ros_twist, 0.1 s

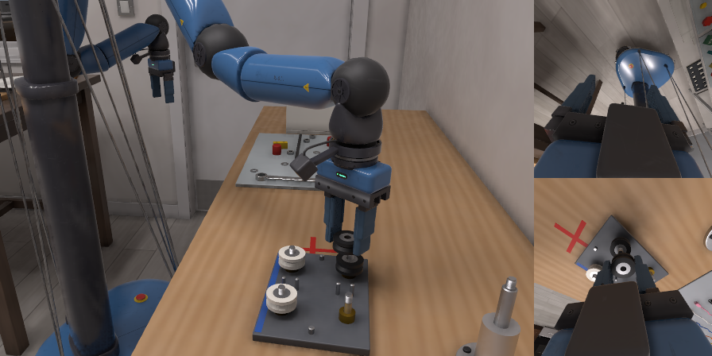R 111 -788 85, 0 1 -100, 14 -99 -1, 41. L 276 250 87, 0 0 -100, 0 -100 0, 94. Base. Camera -328 -1199 427, 54 75 -38, 81 -58 0

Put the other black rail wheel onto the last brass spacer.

right_twist: {linear: {x: 0.000, y: 0.000, z: 0.000}, angular: {x: 0.00, y: 0.00, z: 0.00}}
right_gripper: {position: 0.031}
left_twist: {linear: {x: 0.000, y: 0.000, z: 0.000}, angular: {x: 0.00, y: 0.00, z: 0.00}}
left_gripper: {position: 0.094}
cmd_vel: {linear: {x: -0.034, y: -0.040}, angular: {z: 0.00}}
